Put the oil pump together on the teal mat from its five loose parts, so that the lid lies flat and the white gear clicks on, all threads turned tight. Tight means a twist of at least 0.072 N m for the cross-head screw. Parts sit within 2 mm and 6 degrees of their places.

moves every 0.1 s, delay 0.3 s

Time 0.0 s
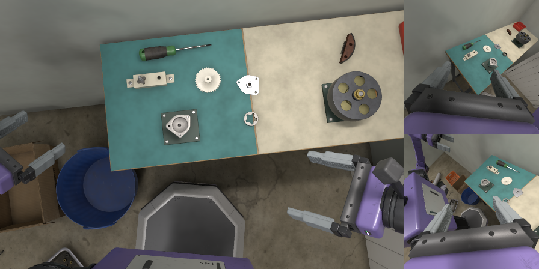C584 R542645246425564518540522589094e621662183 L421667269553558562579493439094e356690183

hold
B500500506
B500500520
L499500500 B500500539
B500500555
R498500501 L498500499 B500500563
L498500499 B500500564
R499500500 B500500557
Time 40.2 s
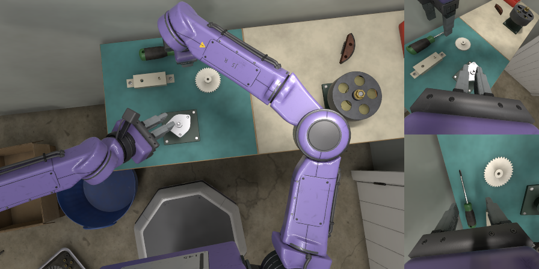C584 R486715329498599513517513402064e552656269 L479702280559567545567490427023e374640220

R495512502 L495477496482486494500
R499508501 L495478495481486494500
L494478496482486494500
L494478496481485494500
R500500500 L494478496481485494500
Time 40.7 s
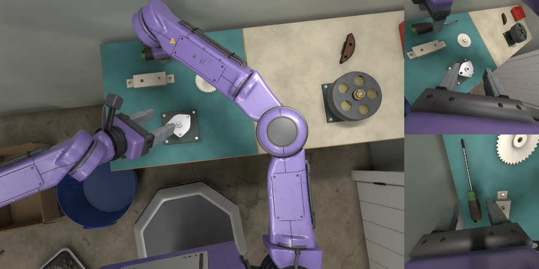C584 R474722333498599513517513402064e538661270 L477692278558572538578465448056e373638217

L494477495481486494500
L494477495481486493500
L494477496482486493500
L494477496482486493500
L494477496482486494500
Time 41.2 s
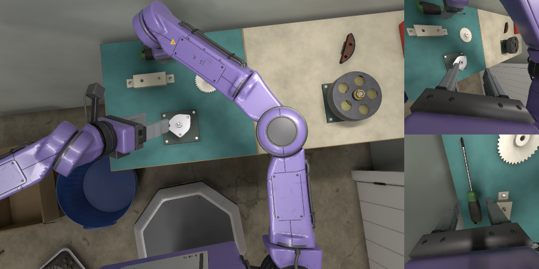C584 R474723333498599514517514402064e538662270 L474683277557576530582448476056e372637215

L495477495482487494500
L495477496484488495500
L495478496487490496500
L495479497492493497500
L497486498
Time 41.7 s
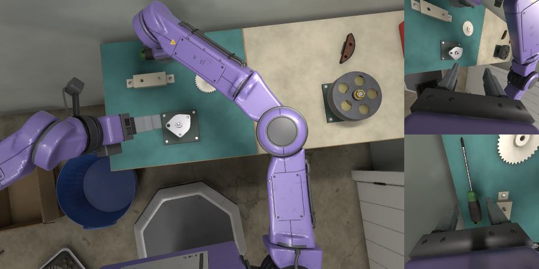C584 R474723333498599514517514402064e538662270 L472673275560577522577437508056e371636213

hold
L500498500499500500500
hold
L500500500
hold
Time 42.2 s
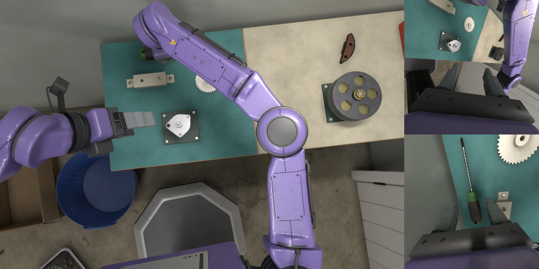C584 R474723333498599514517514402064e538662270 L470666274561577519573436523056e371634211

R500504500500500500486
R500511500
R500517500
R500520500
R500516500
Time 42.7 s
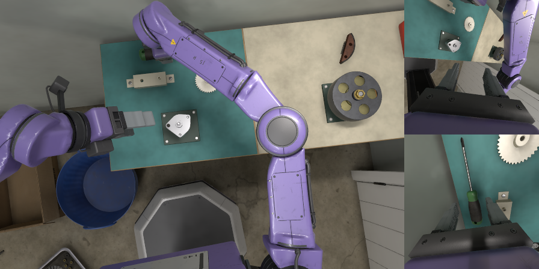C584 R474723333498599514517514402058e538662270 L470666274561577518573436523056e371634211

R500511500
R500505500
hold
hold
R500500500500499500460
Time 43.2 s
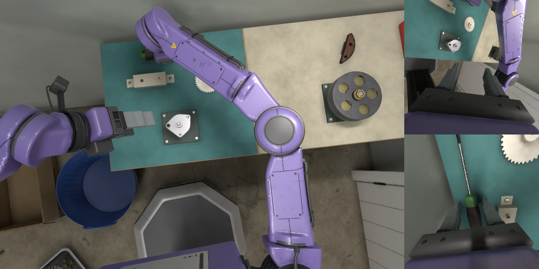C584 R474730333498599513517514402050e538665270 L470666274561577518573436523056e371634211

R500500500500499500460
R500500500500500500460
hold
hold
hold
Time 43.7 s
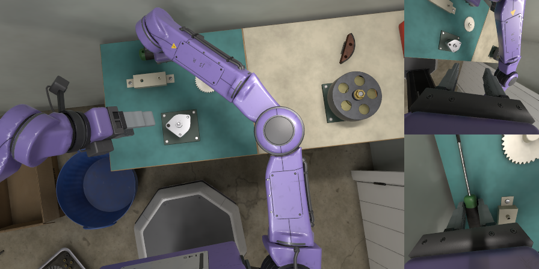C584 R474730333498599514518514403031e538666270 L470666274561577518573436523056e371634211

R500493499
R500485497500500501500
R502472488499499506500
R504464476497498511500
R506459462496497517500
R507457452495497521500
R508458446494496524500
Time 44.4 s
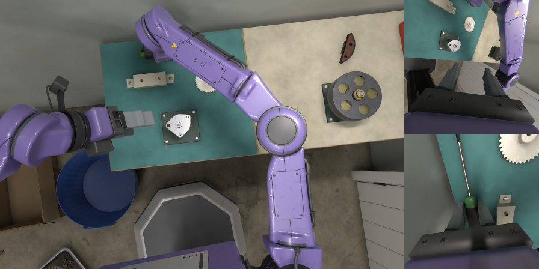C584 R474726332496599513517514402030e540664270 L470666274561577518573436523056e371634211

R508459443494496525500
R509461442493496525500
R509461441494496525500
R509461441494496525500
R510461441494496525500
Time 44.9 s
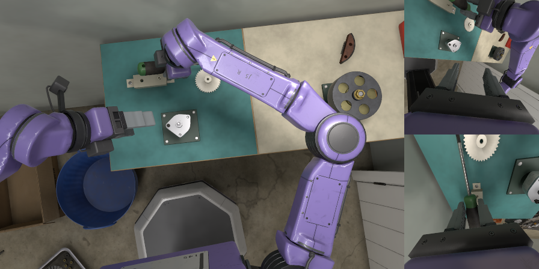C584 R477710314468594507518513402030e566662266 L470666274561577518573436523056e371634211

R510462443494496524500
R509464447494496521500
R507471458496497515500
R505479469497498509500
R503488482
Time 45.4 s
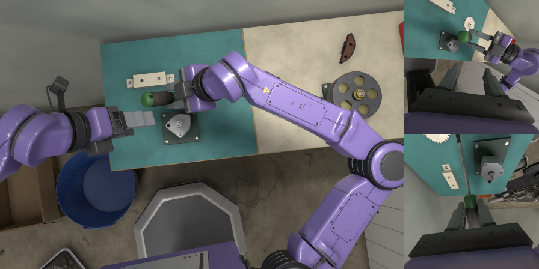C584 R481694290437578497518511402030e589667254 L470666274561577518573436523056e371634211

R501494492499499502500
hold
hold
hold
hold
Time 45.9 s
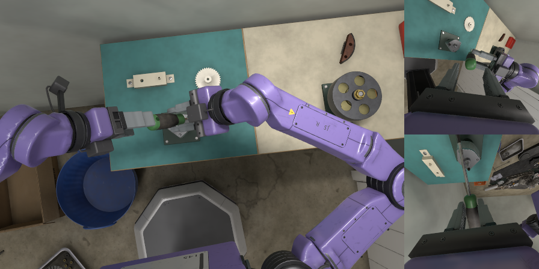C584 R484686278427568492520509402030e597668246 L470666274561577518573436523056e371634211

L504506501
L509513503
L516522505
L520527506500500501500
L522529506
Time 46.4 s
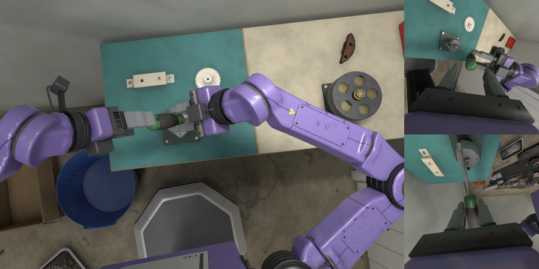C584 R484686278427568492520509402030e597668247 L471667274561577518573436523056e371634212

L521527505
L516520504
L511514503
hold
hold
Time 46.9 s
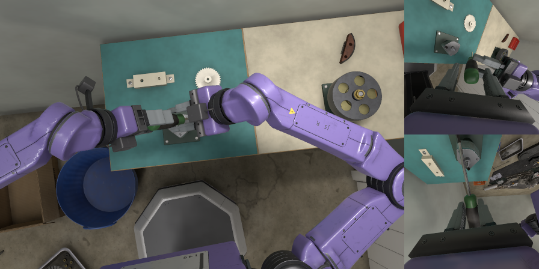C584 R484686278427568492520509402030e597668247 L479678276561577518574437523056e376635218

hold
hold
L500500500500500500460
L500500500500500500460
L500500500500500500460
L500500500500500500490
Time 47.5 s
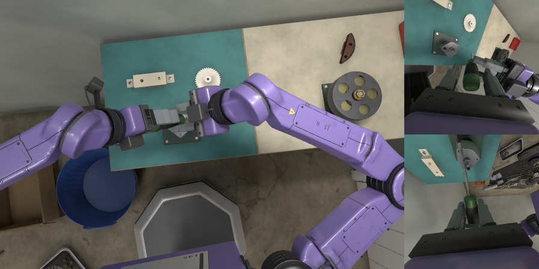C584 R484686278427568492520509402030e597668247 L481680277561577518574437523056e378636220

R500500499500500500540 L500500499500500500490
L500500500500500500490
hold
L500499500
R503497500
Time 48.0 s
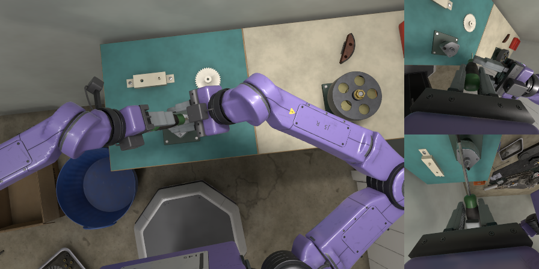C584 R484686278427568492520509402048e597668247 L481680277561577518574437523029e378636220

R507493501
R516484502 L498497499
R526475503 L494493499499500502500
R536466503 L492487499498500507500
R543460503 L492482500497500512500
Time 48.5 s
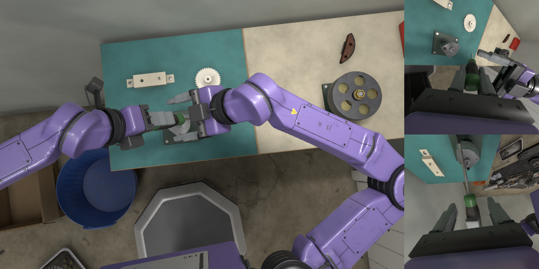C584 R485684278427568492520509402070e597668246 L481680277561577518574437523029e378636220

R548456503 L495478501496500517500
R550454504 L499478502495500520500
R549455504 L501478503494500522500
R545457504 L503480503493500523500
R538464503 L503483503494500524500
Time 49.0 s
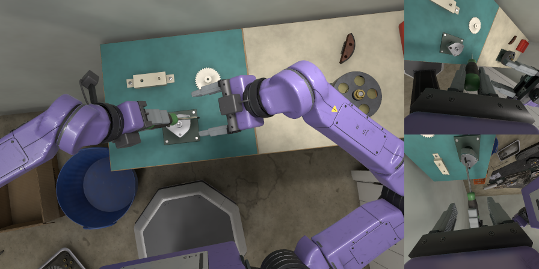C584 R501670280427568492520509402070e603665239 L478674277549586515582448525029e381631219

R528473503 L503485503494500524500
R518483502 L501490502494500522500
L499495501495500520500
L497503501496500516500
L497510501497500511500
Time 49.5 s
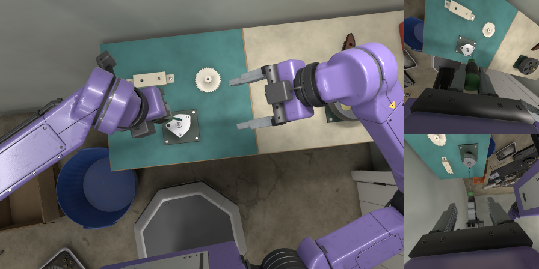C584 R517655282427568492520509402070e605662234 L479667278518598505594481529029e402619222

L498513501
L499511500
L499507500500500501500
hold
hold
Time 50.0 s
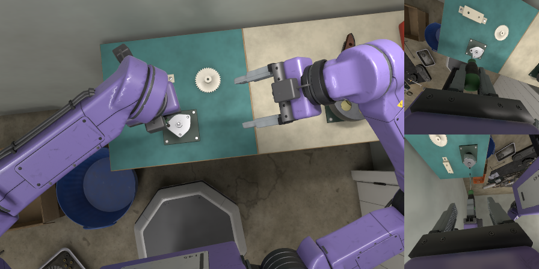C584 R519653282427568492520509402070e605661234 L478669279500600500596500529029e415616223

hold
L501504500
L501510500e501501501
L501514500
L500515500
L500513500
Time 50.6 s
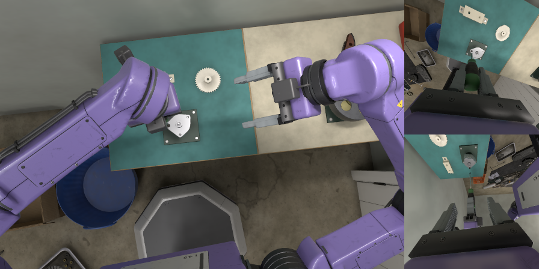C584 R518653282427568492520509402070e605661234 L478671279500600500596500529029e415617223

L499511500
L499508500
L500506500
hold
R500500500
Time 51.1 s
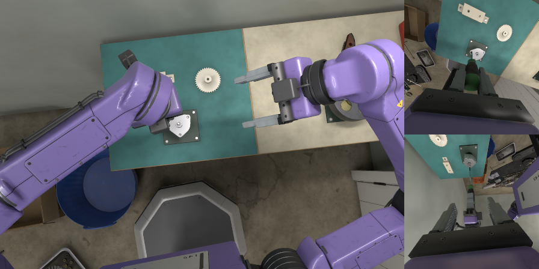C584 R518653282427568492520509402070e605661234 L478676279500600500596500529029e415618224

L500505501499500500500
hold
hold
hold
L500502500
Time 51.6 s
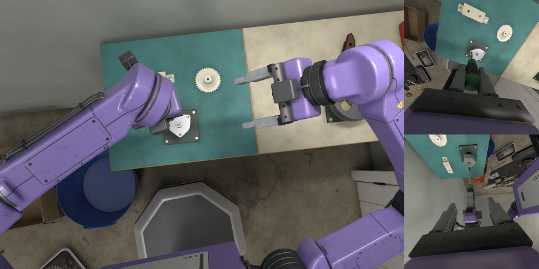C584 R518653282427568492520509402070e605661234 L478677279500600500596500529029e415618225

L500499500
L499497500
L498497499
L498499499
L498502498
L499505499
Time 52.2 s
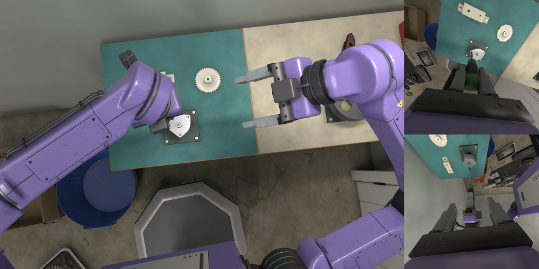C584 R519653282427568492520509402070e605661234 L478677279500600500596501529029e415618225

L500505500
L500504500
hold
hold
hold
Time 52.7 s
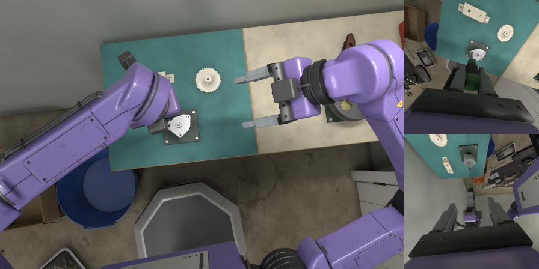C584 R518653282427568492520509402070e605661234 L478677279500600500596500529029e414618225

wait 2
L500502500500503500500
L500502500500521500500
L500502500500542500500
L500502501500559500500
L500502500500566500500
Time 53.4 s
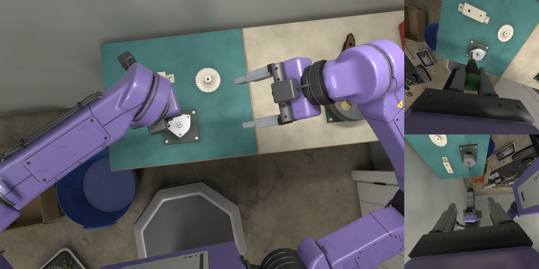C584 R518653282427568492520509402070e605661234 L478677279500600500596500529029e414618225

L500502500500568500500
L500502500500569500500e497504504
L500503500499569500500
L500502500499569500500
L500502500499568500500
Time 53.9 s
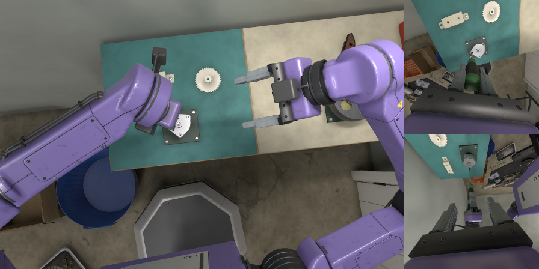C584 R519653282427568492520509402070e605661234 L478677279499600501590501457029e412620226

L500502500499568500500
L499502500499568500500
L499502500499568500500
L499502499499569500500
L499502499500569500500
